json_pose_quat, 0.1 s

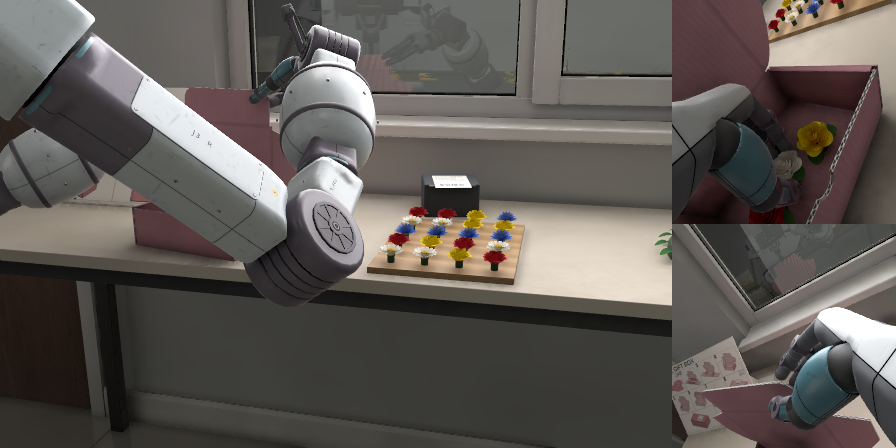R 823 -92 1037, 1 89 -46, 100 -2 0, 23, tips 22 36 153, 30 79 155, 6 79 154. L 746 4 776, 0 0 -100, -78 63 0, 35, tips 21 -27 153, 30 -84 155, 6 -82 155. Base. Camera -419 -896 1199, 85 45 -28, 46 -89 -2
{"right": {"position": [0.823, -0.092, 1.037], "rotation": [0.364, -0.610, -0.599, -0.369], "gripper": 0.023, "thumb": [0.022, 0.036, 0.153], "index": [0.030, 0.079, 0.155], "middle": [0.006, 0.079, 0.154]}, "left": {"position": [0.746, 0.004, 0.776], "rotation": [0.001, -0.432, 0.902, 0.000], "gripper": 0.035, "thumb": [0.021, -0.027, 0.153], "index": [0.030, -0.084, 0.155], "middle": [0.006, -0.082, 0.155]}, "base": [0.000, 0.000, 0.000]}

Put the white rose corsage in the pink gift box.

{"right": {"position": [0.825, -0.072, 1.026], "rotation": [0.366, -0.612, -0.598, -0.367], "gripper": 0.015, "thumb": [0.022, 0.040, 0.153], "index": [0.030, 0.074, 0.155], "middle": [0.006, 0.074, 0.154]}, "left": {"position": [0.745, 0.004, 0.776], "gripper": 0.042, "thumb": [0.021, -0.022, 0.154], "index": [0.030, -0.089, 0.155], "middle": [0.006, -0.088, 0.155]}}
